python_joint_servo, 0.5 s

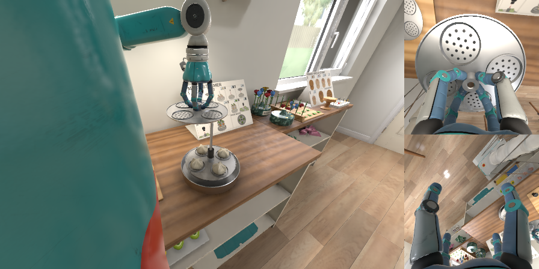R joints 92 33 -49 93 98 -115 -8, 413 -73 505, 0 0 -100, 0 100 0, 126, tips 0 -73 123, 72 0 123, 0 72 123, -72 0 123. L joints 5 77 -4 123 -101 98 83, 318 447 277, 0 1 -100, 67 74 0, 21, tips 0 18 123, 20 0 121, 0 -17 123, -16 0 122. Torso joints 611. Base. Head 60 32. Camera 121 78 427, 42 74 -53, 87 -50 0
right.servo_j([1.604, 0.569, -0.848, 1.621, 1.715, -2.002, -0.142])
right.gripper.move(0.126)
right.move_thumb(0.000, -0.073, 0.123)
right.move_index(0.072, 0.000, 0.123)
right.move_middle(0.000, 0.072, 0.123)
right.move_ring(-0.072, 0.000, 0.123)
left.servo_j([0.093, 1.335, -0.077, 2.143, -1.766, 1.713, 1.440])
left.gripper.move(0.021)
left.move_thumb(0.000, 0.018, 0.123)
left.move_index(0.020, 0.000, 0.121)
left.move_middle(0.000, -0.017, 0.123)
left.move_ring(-0.016, 0.000, 0.122)
torso.move(0.611)
base.move(0.000, 0.000, 0.000)
head.move(1.048, 0.557)

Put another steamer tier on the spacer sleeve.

right.servo_j([1.602, 0.569, -0.848, 1.624, 1.715, -2.001, -0.141])
left.servo_j([0.350, 1.293, -0.328, 2.107, -1.780, 1.709, 1.351])
left.gripper.move(0.007)
left.move_thumb(0.000, 0.004, 0.116)
left.move_index(0.008, 0.000, 0.115)
left.move_middle(0.000, 0.001, 0.113)
left.move_ring(0.001, 0.000, 0.113)
torso.move(0.612)
head.move(1.046, 0.558)
